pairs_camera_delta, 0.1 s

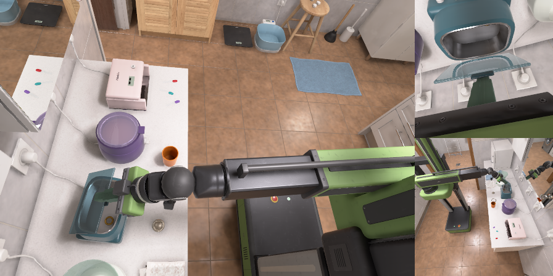R -282 157 663, -85 23 47, -2 88 -47, 0. Camera 901, 16 -47 -87

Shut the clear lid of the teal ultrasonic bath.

position x=+15 y=+24 z=+38 rotation rx=-0.5 ry=+12.2 rz=-6.6
